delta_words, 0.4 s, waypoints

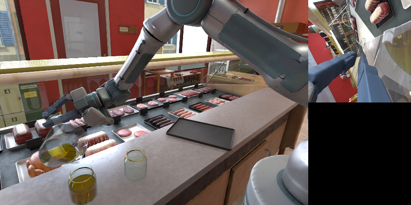R -336 264 530, -84 32 -44, 50 77 -40, 9. Camera 473, 1 33 94, 100 -2 0

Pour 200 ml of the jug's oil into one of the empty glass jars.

R right 6 up 3 away 6 tipaway 0 close 9
